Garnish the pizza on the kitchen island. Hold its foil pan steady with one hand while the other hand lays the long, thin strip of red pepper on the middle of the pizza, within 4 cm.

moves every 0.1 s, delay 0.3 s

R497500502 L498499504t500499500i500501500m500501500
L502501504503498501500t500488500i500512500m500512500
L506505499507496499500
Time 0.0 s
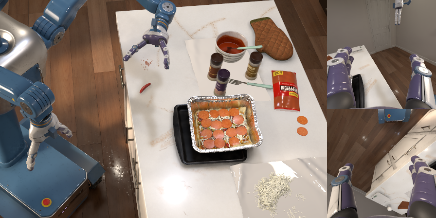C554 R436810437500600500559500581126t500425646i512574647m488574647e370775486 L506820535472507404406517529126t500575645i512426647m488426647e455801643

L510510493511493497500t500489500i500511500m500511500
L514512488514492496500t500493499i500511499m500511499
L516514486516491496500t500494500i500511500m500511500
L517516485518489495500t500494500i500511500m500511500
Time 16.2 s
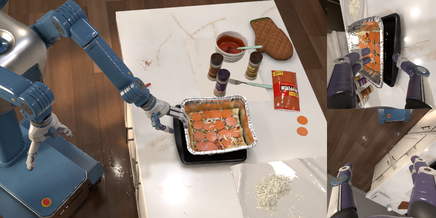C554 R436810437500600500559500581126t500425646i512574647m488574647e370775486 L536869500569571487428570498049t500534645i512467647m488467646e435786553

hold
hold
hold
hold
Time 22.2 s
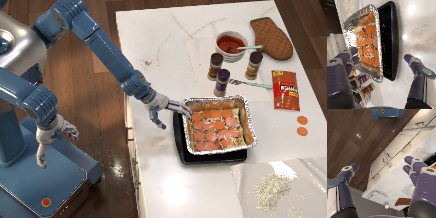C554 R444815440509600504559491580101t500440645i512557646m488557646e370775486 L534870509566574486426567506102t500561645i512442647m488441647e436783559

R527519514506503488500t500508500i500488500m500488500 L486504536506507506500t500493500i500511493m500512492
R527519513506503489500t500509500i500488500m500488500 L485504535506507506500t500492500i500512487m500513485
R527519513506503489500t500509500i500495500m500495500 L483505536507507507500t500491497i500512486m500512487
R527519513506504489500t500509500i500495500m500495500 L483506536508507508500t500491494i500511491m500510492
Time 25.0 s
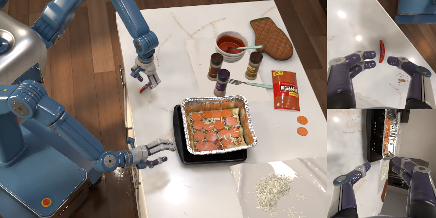C554 R527872474588530536527405515050t500466645i512533647m488533647e409810487 L505886564500600499423500564022t500520629i512481630m488481630e453783616

R503500506503502496500
hold
R497499503
hold
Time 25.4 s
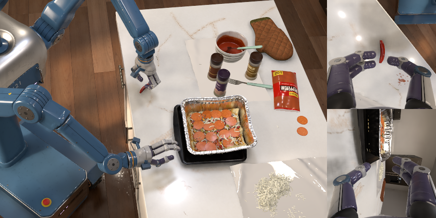C554 R532873476592520534519402509050t500466645i512533647m488533647e412816487 L505886564500600499423500564022t500520629i512481630m488481630e453783616

hold
hold
hold
R496497504
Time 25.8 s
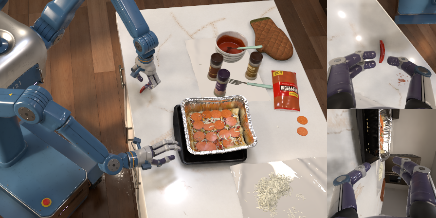C554 R532873476592519534518402508050t500466645i512533647m488533647e412817487 L505886564500600499423500564022t500520629i512481630m488481630e453783616

L498499504
hold
hold
R497499504
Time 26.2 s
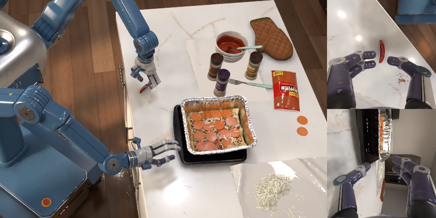C554 R532873476592519534518402508050t500466645i512533647m488533647e412817487 L505886564500600499423500564022t500520629i512481630m488481630e453783616

hold
hold
hold
hold
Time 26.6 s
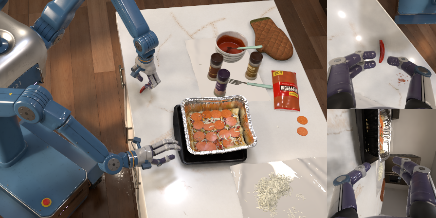C554 R532873476592519534518402508050t500466645i512533647m488533647e412817487 L505886564500600499423500564022t500520629i512481630m488481630e453783616

hold
L498507504
L498514505501499500500
L498516505
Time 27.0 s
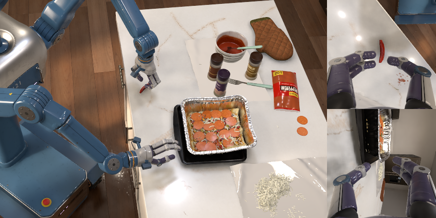C554 R532873476592519534518402508050t500466645i512533647m488533647e412817487 L505886564500600499423500564022t500520629i512481630m488481630e453783616

L498512504
L497506504500499500500
hold
L498499503
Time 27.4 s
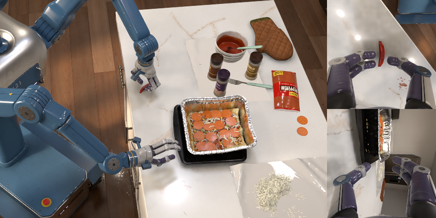C554 R532873476592519534518402508050t500466645i512533647m488533647e412817487 L505891564500600500423500564022t500520629i512481630m488481630e455785615

hold
hold
L498501504
L498504504
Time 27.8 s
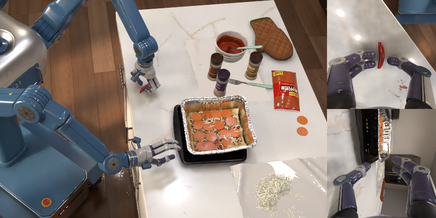C554 R532873476592519534518402508050t500466645i512533647m488533647e412817487 L505892564500600500422500563022t500520629i512481630m488481630e456786615

L498505504
L498505503
L498505503
L498499503
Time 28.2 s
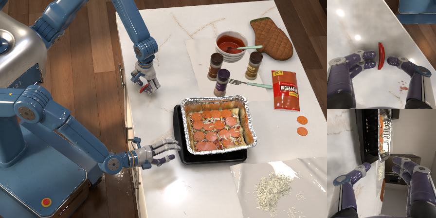C554 R532873476592519534518402508050t500466645i512533647m488533647e412817487 L505894564500600500422500563022t500520629i512481630m488481630e457786615

Li500500501m500500501
Li500500501
hold
hold
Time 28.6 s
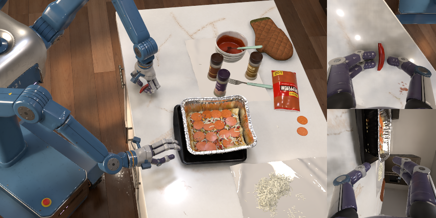C554 R532873476592519534518402508050t500466645i512533647m488533647e412817487 L505894564500600500422500563022t500520629i512481630m488481630e457786615

hold
Lt500495500i500505500m500505500
hold
Li500505500m500505500
